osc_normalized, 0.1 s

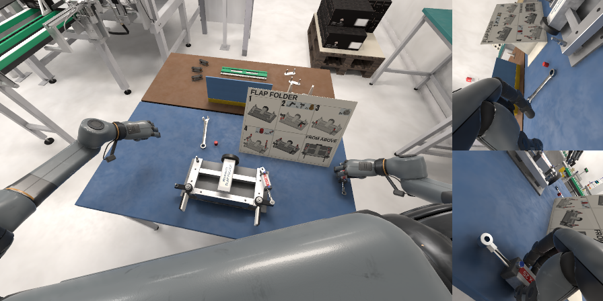R 327 -583 24, 22 -10 -97, 43 90 0, 20, tips 17 28 123, 25 65 125, 6 64 124, -13 41 58. L 629 200 135, 49 -7 -87, -6 99 -11, 18, tips 17 -22 124, 26 -70 125, 6 -44 75, -13 -40 66. Base. Head -12 58. Camera 118 -15 745, 52 -11 -85, -21 -98 0

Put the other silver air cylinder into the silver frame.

[0.000, 0.007, 0.098, -0.001, -0.006, -0.007, 0.90, 0.000, 0.000, 0.000, 0.000, 0.000, 0.000, 0.000, 0.000, 0.000, 0.000, 0.000, 0.000, 0.000, 0.000, 0.000, 0.000, 0.000, 0.000, 0.63, 0.000, 0.000, 0.000, 0.000, 0.000, 0.000, 0.000, 0.000, 0.000, 0.000, 0.000, 0.000, 0.000, 0.000, 0.000, 0.000, 0.000]
